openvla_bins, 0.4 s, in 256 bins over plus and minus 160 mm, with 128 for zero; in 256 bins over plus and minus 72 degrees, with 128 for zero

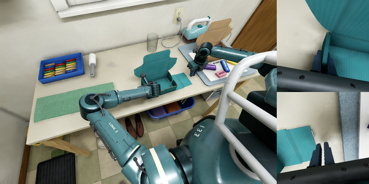R 371 -121 866, 2 54 84, 95 -28 16, 8. L 38 -31 825, -20 -10 97, 94 -29 16, 9. Base. Camera 705, -2 -54 -84

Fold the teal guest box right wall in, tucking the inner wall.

122 139 144 128 128 128 21 128 128 128 128 128 128 1 128 128 128
